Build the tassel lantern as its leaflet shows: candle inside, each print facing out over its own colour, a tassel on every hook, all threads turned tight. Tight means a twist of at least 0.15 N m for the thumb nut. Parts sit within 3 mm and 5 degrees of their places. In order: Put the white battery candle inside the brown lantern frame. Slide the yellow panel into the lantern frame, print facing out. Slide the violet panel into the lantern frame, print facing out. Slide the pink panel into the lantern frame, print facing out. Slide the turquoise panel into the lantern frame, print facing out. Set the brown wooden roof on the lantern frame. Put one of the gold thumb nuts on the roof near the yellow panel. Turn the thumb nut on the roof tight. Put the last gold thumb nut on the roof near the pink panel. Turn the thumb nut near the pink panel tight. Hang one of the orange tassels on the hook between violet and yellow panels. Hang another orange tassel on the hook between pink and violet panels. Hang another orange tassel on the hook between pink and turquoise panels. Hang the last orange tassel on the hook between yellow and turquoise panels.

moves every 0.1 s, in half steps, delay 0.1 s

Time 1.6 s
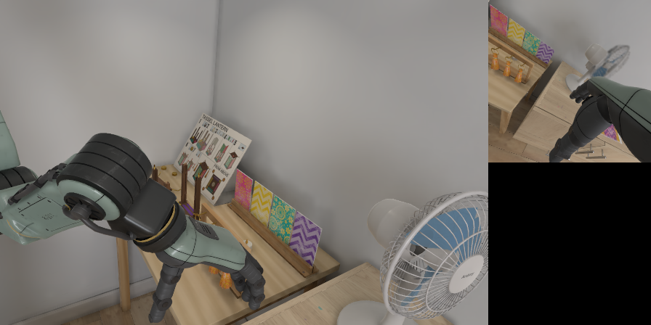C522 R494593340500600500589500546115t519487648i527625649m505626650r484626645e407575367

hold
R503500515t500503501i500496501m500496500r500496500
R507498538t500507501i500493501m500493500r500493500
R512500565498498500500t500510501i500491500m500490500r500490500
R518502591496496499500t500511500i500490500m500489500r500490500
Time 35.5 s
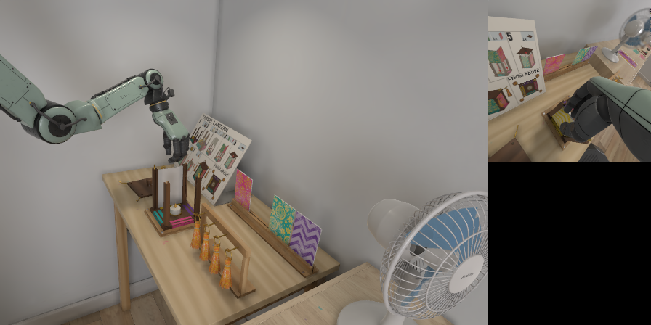C522 R447607517485597520586522455022t519536649i527576650m505576650r484577645e382564445

R492480535511448494500
R491480537509448494500
R493482537508448491500
R497482540506448489500
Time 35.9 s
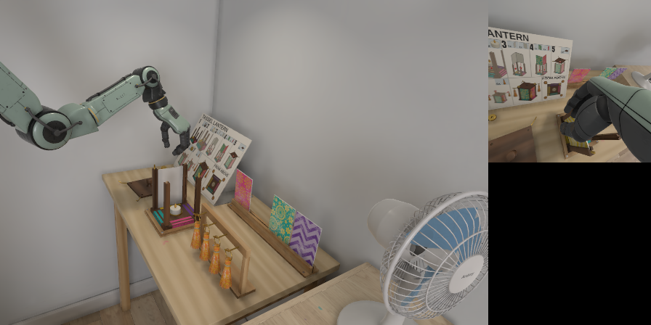C522 R445602525481596521598520494022t519536649i527576650m505576650r484577645e381567441

R500486543504446489500
R504488545502448488500
R507492548500448488500
R511496553498448487500
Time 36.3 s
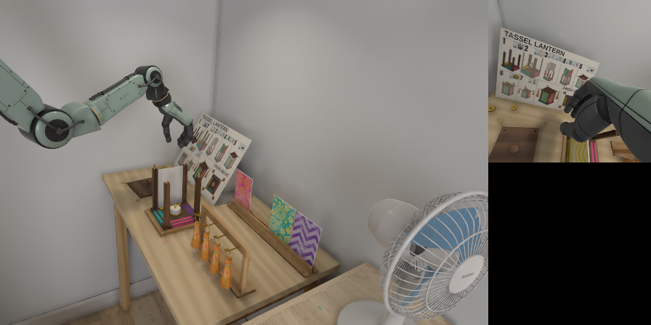C522 R445599534482597515593512534022t519536649i527576650m505576650r484577645e382566442

R516500558498448487500
R517506560496448487500
R521510561494448487500
R522510555494452489500
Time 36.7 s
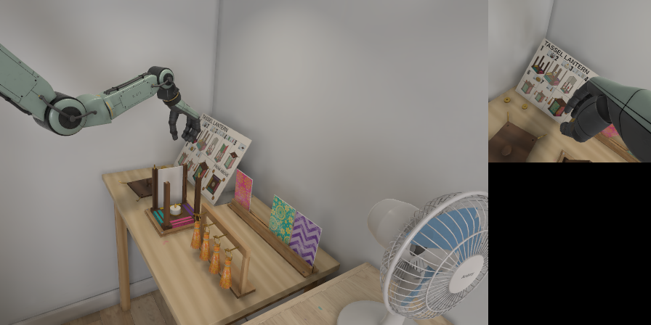C522 R448600546488599505573505568022t519536649i527576650m505576650r484577645e388559449

R520510546494458491500
R517512540493462493500
R515512531493466495500
R512510523492470497500
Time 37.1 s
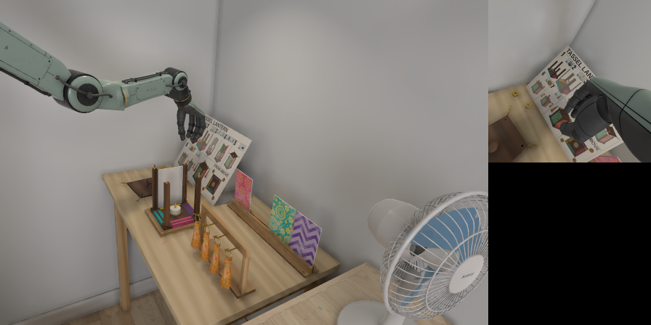C522 R453602556494600496548506588022t519536649i527576650m505576650r484577645e395546458

R509510516492476499500
R504506511494482499500
R501502504498490500500
hold
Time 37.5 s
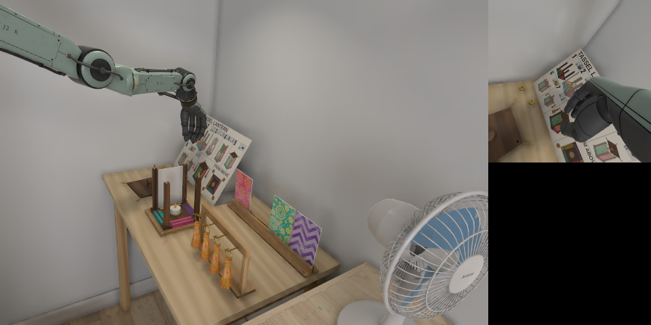C522 R454604559496599490533511594022t519536649i527576650m505576650r484577645e401531465

hold
hold
hold
B501500497
B503500490
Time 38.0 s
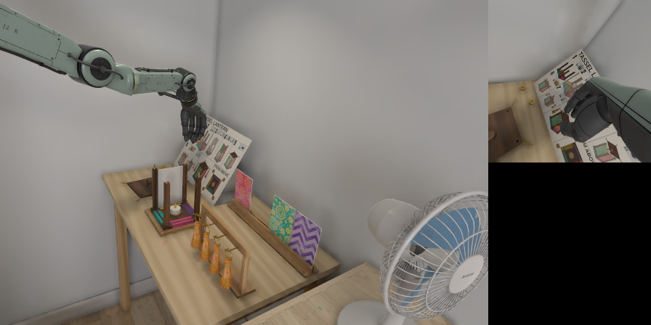C522 R454604559496599490532510594022t519536649i527576650m505576650r484577645e402530465

B505500479
R504502499 B507500470
R507502497 B510500461
B512499454
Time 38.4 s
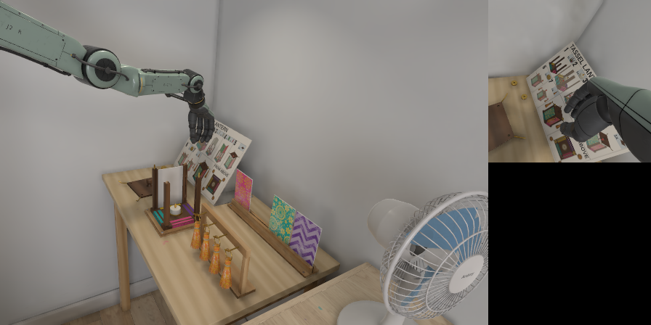C522 R466604553496599490538510592022t519536649i527576650m505576650r484577645e408530462

B513499447
R500500498 B514499443
R500498498 B516499440
B517499437
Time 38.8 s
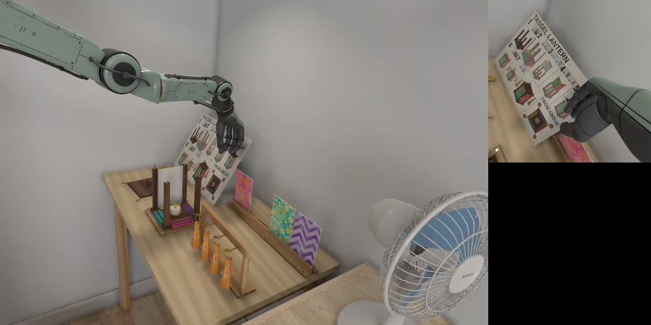C522 R496604532494599491552510585022t519536649i527576650m505576650r484577645e425530451

B517499436
B516499436
B516499438
B515499442
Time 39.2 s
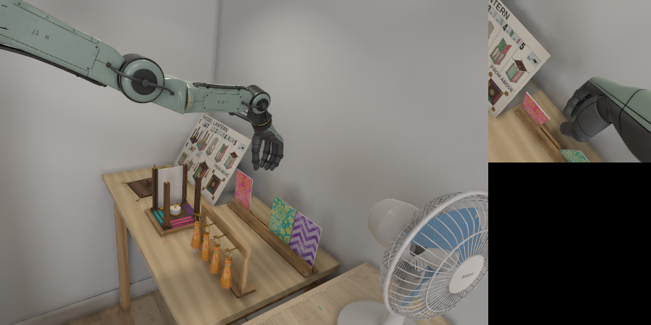C522 R529605499493599493567510573022t519536649i527576650m505576650r484577645e444530434

B513499447
B512499453
B511499460
R498500502 B508499469
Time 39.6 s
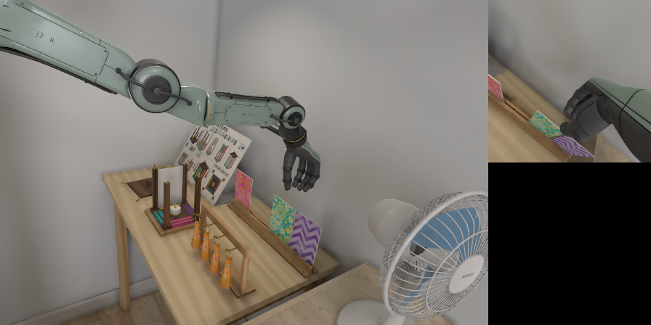C522 R551604467492599494578510561022t519536649i527576650m505576650r484577645e456530417

B505500477
R497498504 B503500486
R497496506
hold
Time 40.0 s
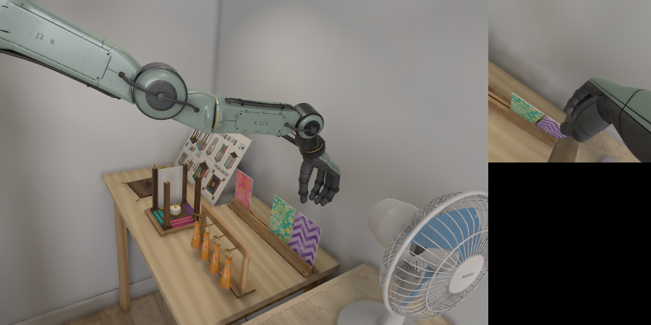C522 R559604451491599495583510555022t519536649i527576650m505576650r484577645e461530409

hold
hold
hold
R500502500
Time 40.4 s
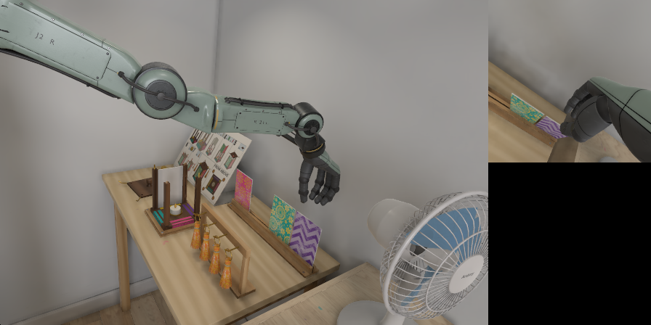C522 R559604452491599495583510555022t519536649i527576650m505576650r484577645e461530409

R500512500e500514500
R500528500e500532500
R500542500e500542500
R500542500e500544500
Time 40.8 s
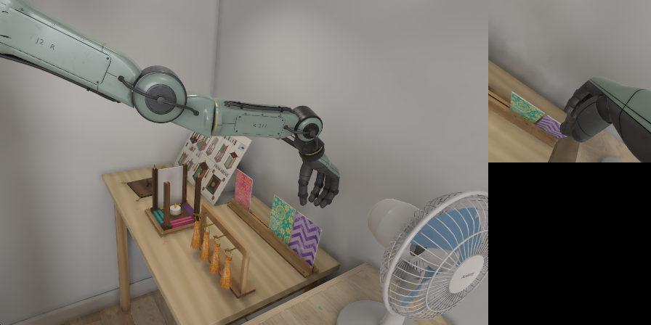C522 R559607452491599495583510555022t519536649i527576650m505576650r484577645e461533409

R500534500e500538500
R500518500e500522500
Re500506500
hold
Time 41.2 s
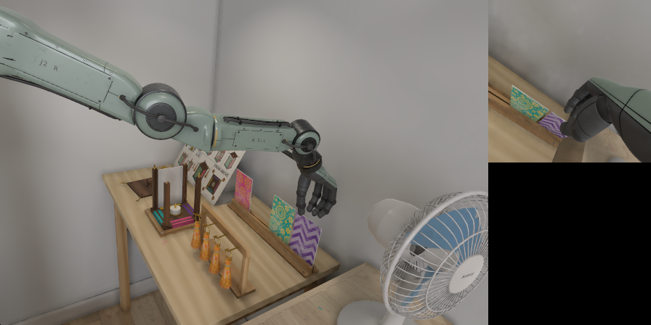C522 R559615452491599495583510555022t519536649i527576650m505576650r484577645e461541409

hold
hold
R499502496
R499500494
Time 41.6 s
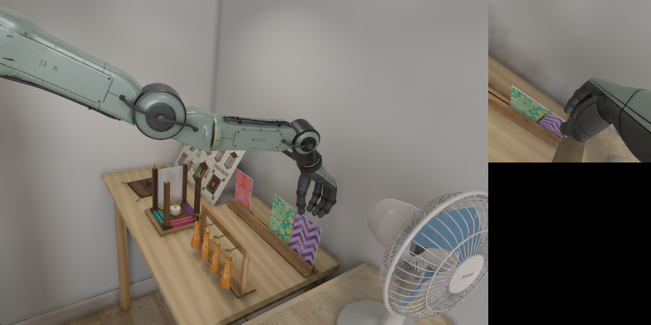C522 R559615452491599495583510555022t519536649i527576650m505576650r484577645e461541409

hold
R500500498
hold
hold
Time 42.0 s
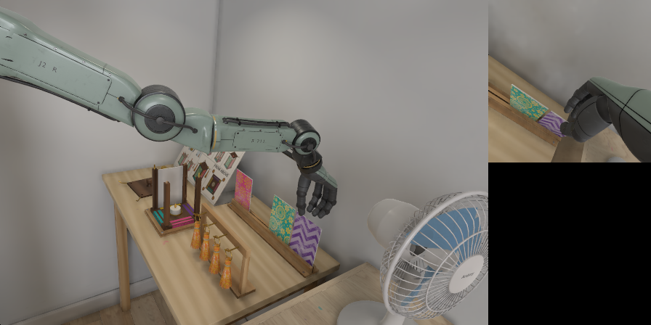C522 R559615451491599495583510555022t519536649i527576650m505576650r484577645e461541409

hold
R498508500e498508500
R498520500e498522500
R500534500e500534500
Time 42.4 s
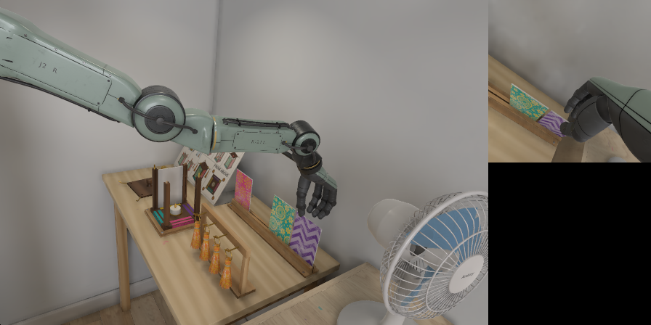C522 R559616451491599495583510555022t519536649i527576650m505576650r484577645e461542409

R502544500e502540500
R500554500e502540500
R500550500e502536500
R500542500e502536500
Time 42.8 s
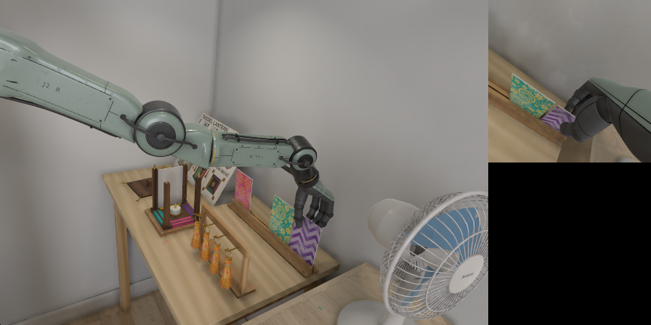C522 R559627451491599495583510555022t519536649i527576650m505576650r484577645e461550409

R500538500e500540500
R500538500e500542500
R500538500e500542500
R500538500e500542500
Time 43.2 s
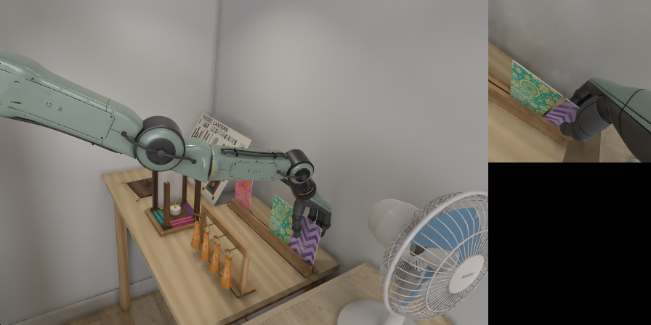C522 R559635451491599495583510555022t519536649i527576650m505576650r484577645e461558409

R500538500e500542500
R500540500e500542500
R500540500e500542500
R500534500e498546500
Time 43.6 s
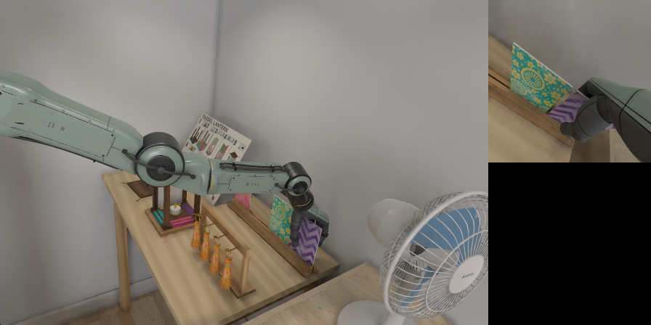C522 R559644451491599495583510555022t519536649i527576650m505576650r484577645e461567409

R500524500e496542499
hold
hold
hold
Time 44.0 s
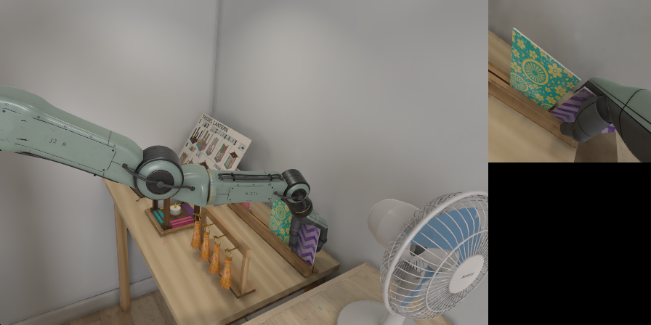C522 R559648451491599495583510555022t519536649i527576650m505576650r484577645e461575409

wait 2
Rt500504500i500497500m500496500r500497500
Rt500505500i500495500m500495500r500496500
Rt500505500i500495500m500495500r500496500
Rt500504500i500495500m500494500r500496500
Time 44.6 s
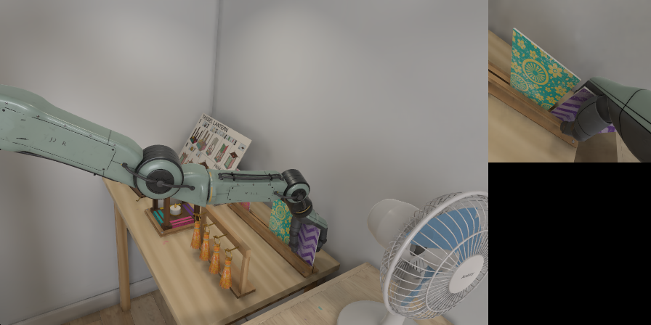C522 R559648451491599495583510555016t519538649i527574650m505573650r484575645e461575409

Rt500504500i500495500m500494500r500496500
Rt500499500i500495500m500494500r500496500
Ri500494500m500494500r500495500
Ri500494500r500495500
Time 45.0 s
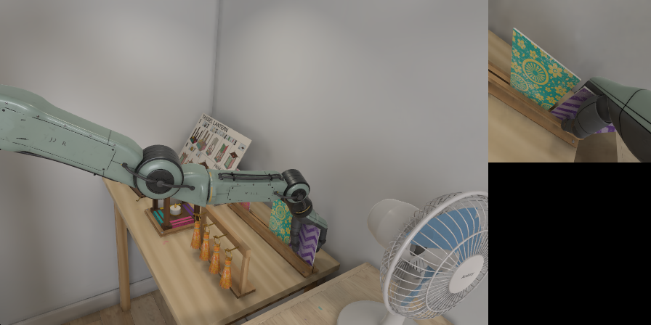C522 R559648451491599495583510555006t520542649i527568650m505566650r484570645e461575409

Rt500503499i500499499m500499499r500494500
Rt501508498i500499498r500494500
Rt501511497i500498498m501498498r500495500
Rt500507499i500497499r500499499
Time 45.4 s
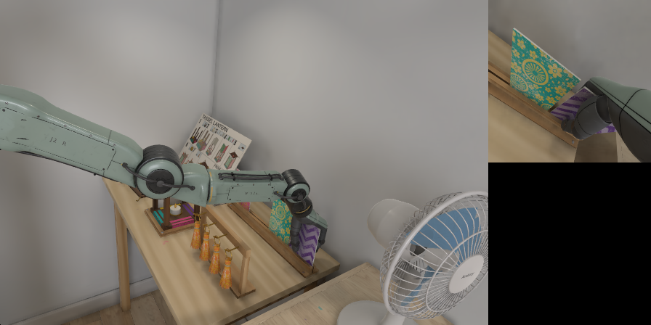C522 R559648451491599495583510555002t520543648i527565649m505565650r484563645e461575409

Rt500505499r501497499
Ri499496499m500497499
Rt500506499m500496499r500498499
Rr500497499
Rt500506498i500496499
R498498498
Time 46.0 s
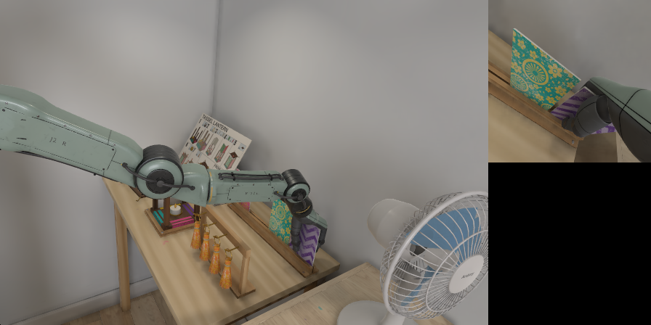C522 R559648451491599495583510556000t520545648i527564649m505564650r484563646e461575409

R498492500e500492500
R500480500e500478502
R500466500e500466502
R498458498e500462500
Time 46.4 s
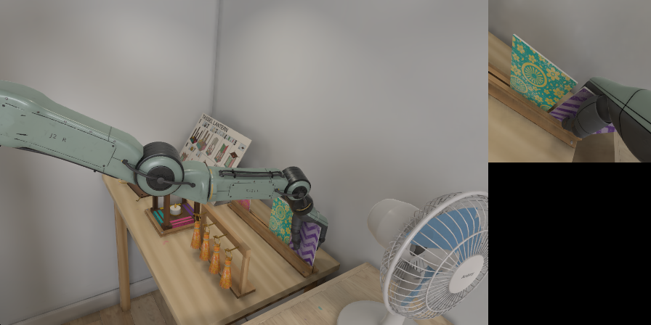C522 R559645451491599495583510556000t520545648i527563650m505564650r484563646e461573409

R498452498e498460500
R500448500e498460500
R500452502e500460502
R500456500e500460502
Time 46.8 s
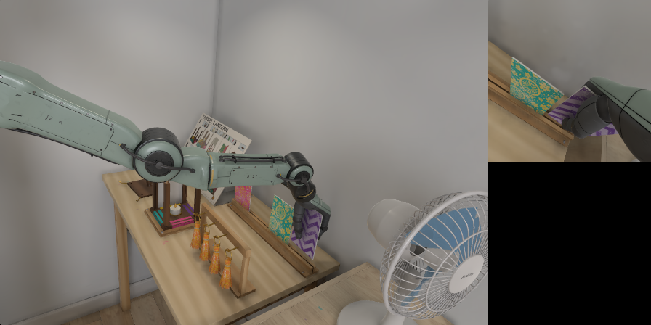C522 R559634451491599495583510555000t520544648i527563650m506563650r484561645e460565408

R500460500e500460500
R500458500e500460500
R500462500e500458500
R500460500e500458500
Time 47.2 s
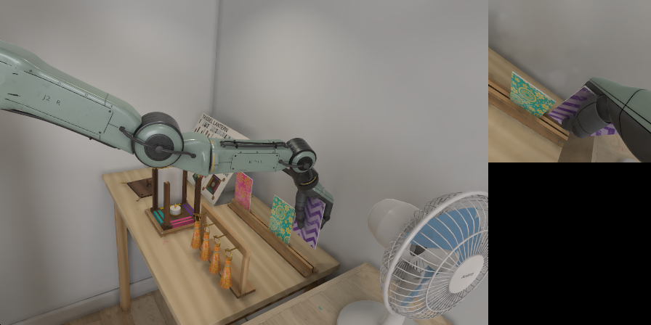C522 R559625451491599495583510555000t520544648i527563650m506563650r484561645e460556409

R500458500e500460500
R500460500e500460500
R500462500e500460500
R500460500e500460500
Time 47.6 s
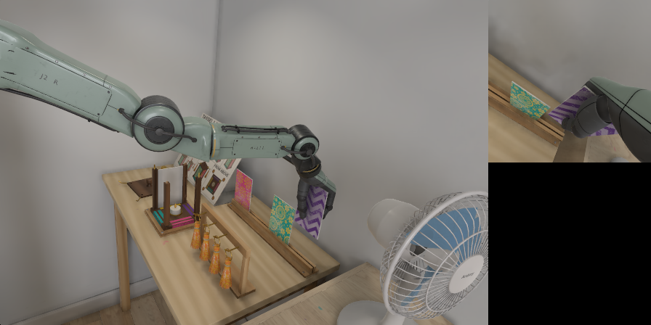C522 R559617451491599495583510555000t520544648i527563650m506563650r484561645e460547409

R500460498e500460500
R500460498e500460500
R500460500e500460500
R500462500e500460502
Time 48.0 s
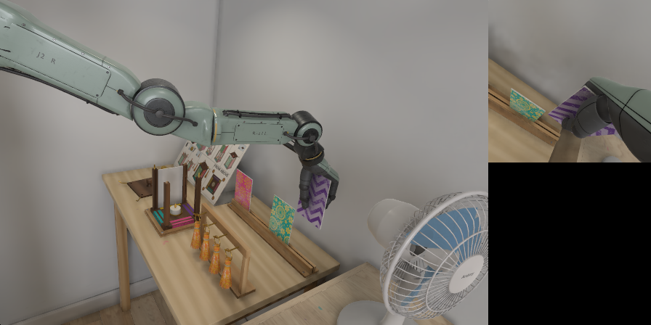C522 R559608451491599495583510555000t520544648i527563650m506563650r484561645e460538408

R498464500e500462500
R498460500e500460500
R500458500e500456500
R500462500e502456502
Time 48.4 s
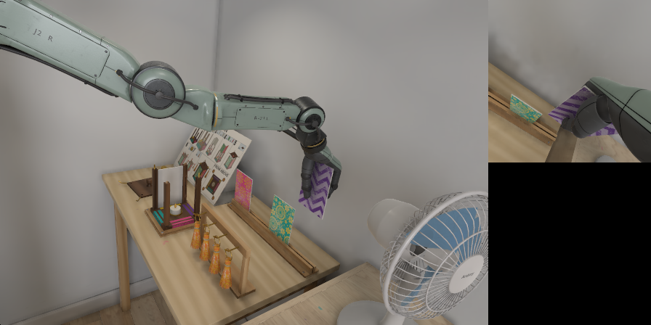C522 R559599451491599495583510555000t520544648i527563650m506563650r484561645e460530408

R500472500e502456502
R500484500e502470500
hold
hold
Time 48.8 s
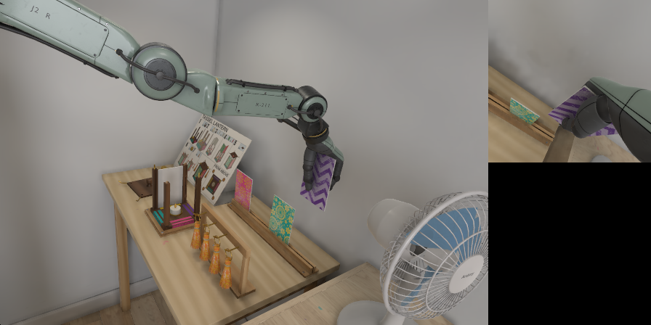C522 R559594451491599495583510555000t520544648i527563650m506563650r484561645e461521409

hold
hold
R498498502498498500500
R497492508496492499500
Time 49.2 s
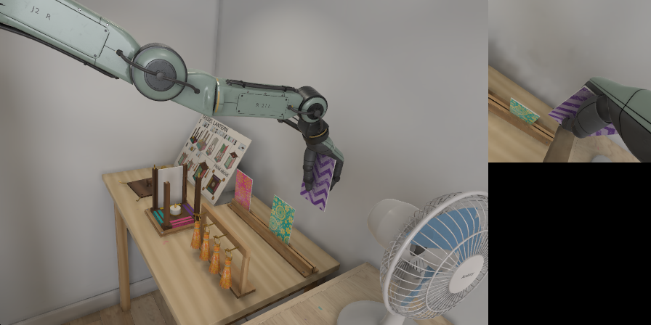C522 R559594451491599494583510555000t520544648i527563650m506563650r484561645e461521409

R493486517494486499500
R487478526490476498500
R483472536486466497500
R478468543482456497500
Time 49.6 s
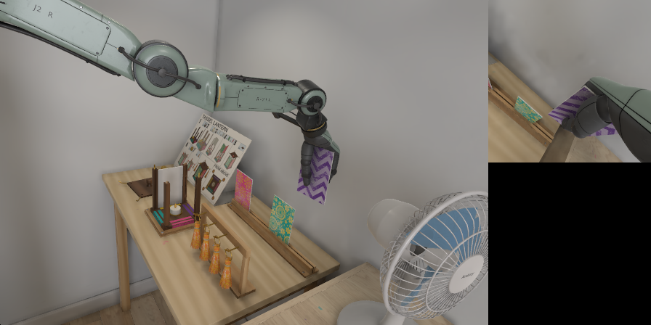C522 R557591455494599487574513566000t520544648i527563650m506563650r484561645e461519411

R469470547480452496500
R465472546480450496500
R463476544482450499500
R461478544484450501500
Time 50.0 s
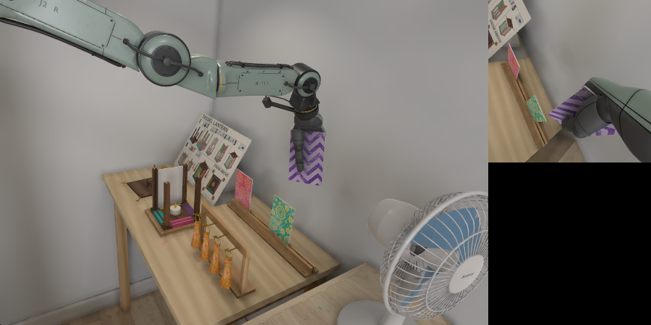C522 R551585465505596473546522586000t520544648i527563650m506563650r484561645e460515418

R462482542484450501500t501508498i500498499
R460484539484448499500
R456486539484448501500
R454488538486450501500
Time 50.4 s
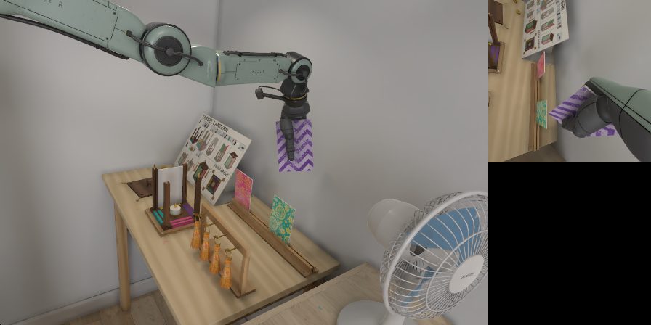C522 R543581473518592465510534594000t520545648i527564650m506563650r484561645e459511425

R457490537486450501500
R453496534485448503500
R453494534487448504500
R449500531489448506500
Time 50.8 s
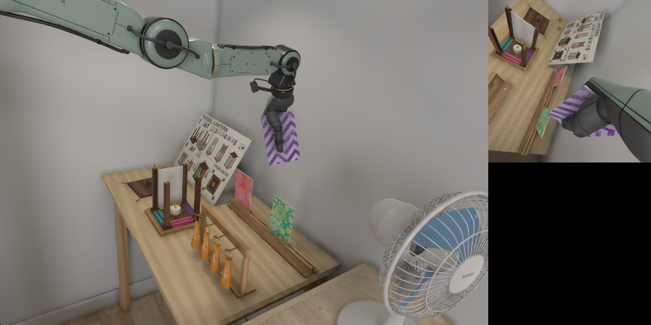C522 R534579481531588464474544586000t520545648i527564650m506563650r484561645e456509432

R449502531489448506500
R448502531489448506500
R446504529491448506500
R444508526492448509500
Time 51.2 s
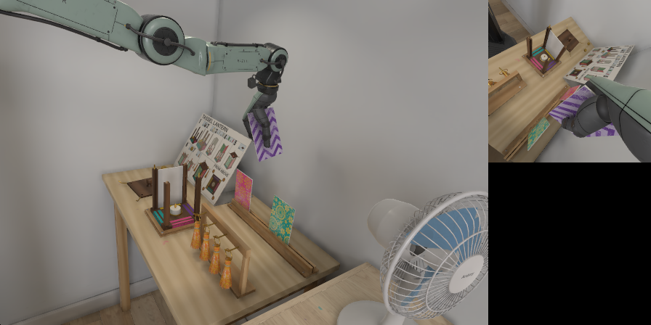C522 R523579489541587472441549565000t520545648i527564650m506563650r484561645e452508438

R443512524492450511500
R441514524492450511500t500506498i500496499
R439516521492448511500
R438518519492448513500
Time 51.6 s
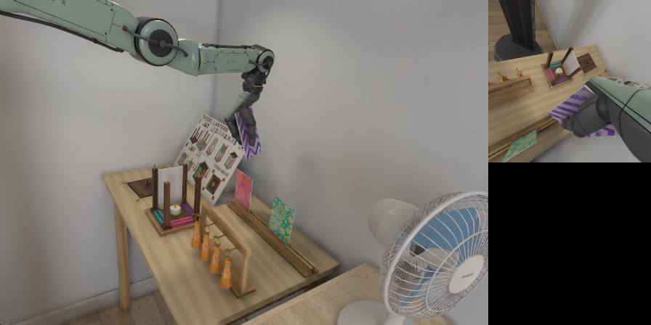C522 R511582495544588484418547533000t520545648i527564650m506563650r484561645e448509443

R436518519493450515500
R436520517495450515500
R433524512495450517500
R431524510494450519500
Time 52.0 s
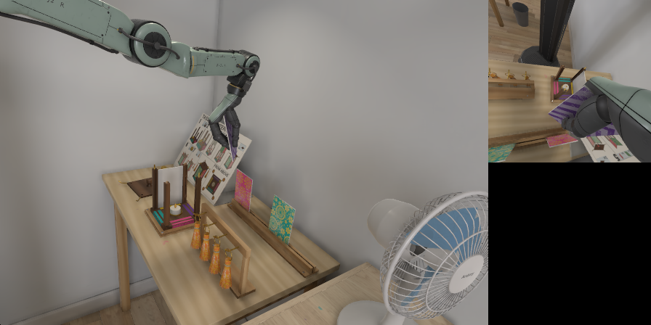C522 R496587499538592496407538496000t520545648i527564650m506563650r484561645e443511448

R430526507496450520500
R426528505496452522500
R427530499496454522500
R435524498496460520500
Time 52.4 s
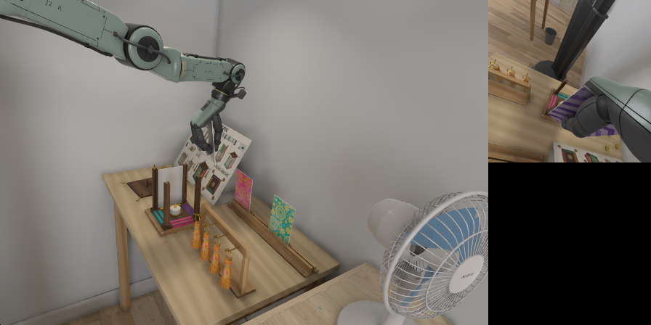C522 R480593501523597505411523460000t520545648i527564650m506563650r484561645e437514452

R446524494497468518500
R460518495497476514500
R472512495498484510500
R486504499
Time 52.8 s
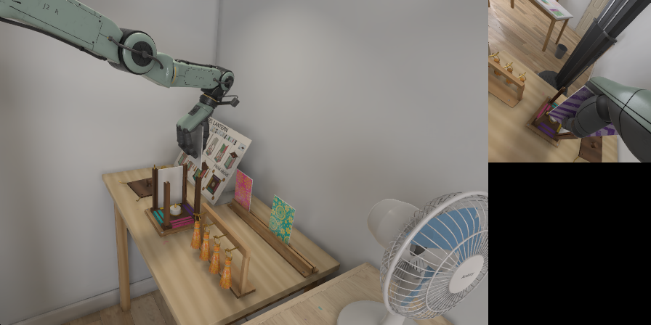C522 R469598501510599507421512441000t520545648i527564650m506563650r484561645e432517454

R496502499
hold
hold
R500498500500498500500
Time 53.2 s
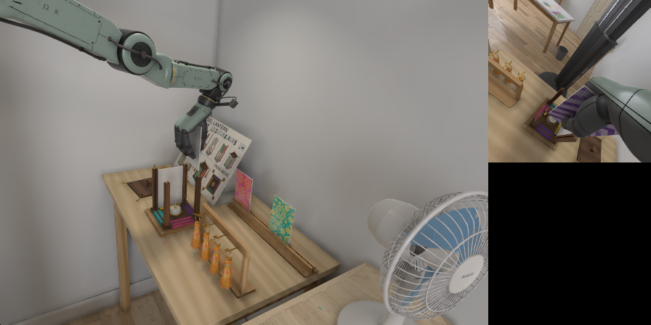C522 R468599501509599507421511439000t520545648i527564650m506563650r484561645e432518454

R498500500502496498500
hold
hold
R500498500
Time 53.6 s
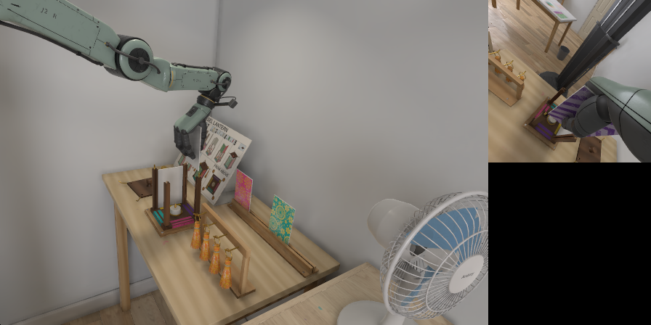C522 R467599501510599508422512438000t520545648i527564650m506563650r484561645e430521453

hold
hold
R500508500e500508502
R500520500e500520502
R500524500e500526500
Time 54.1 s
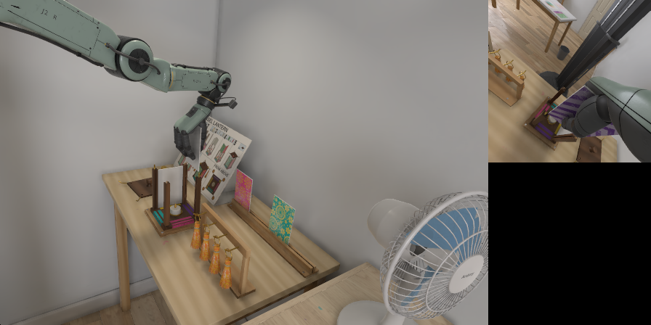C522 R467600501510599508422512438000t520545648i527564650m506563650r484561645e430522453

R500516500e498518500
Re498506500
Rt499507498m500498499r500498499
hold
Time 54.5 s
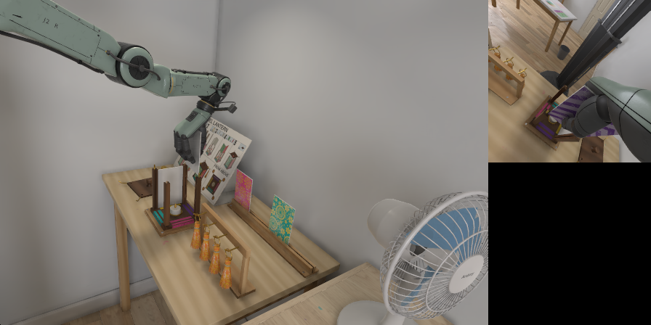C522 R467603501510599508422512438000t520545648i527564650m506563650r484561645e430525453

hold
hold
R500504500
R500506500
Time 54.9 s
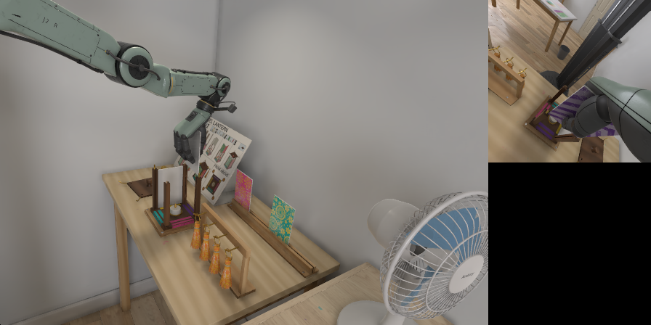C522 R467603501510599508422512438000t520545648i527564650m505563650r484560645e430525453

R500506500
R500508498
R502508498
R502506500
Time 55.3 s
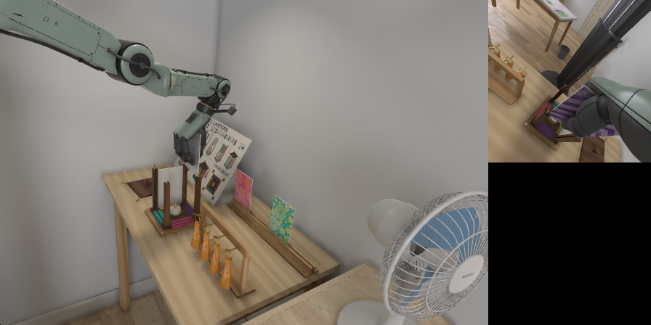C522 R467605500510599508422512438000t520545648i527564650m505563650r484560645e431524454

hold
hold
hold
R500504500e496508499
R500512500e498518500
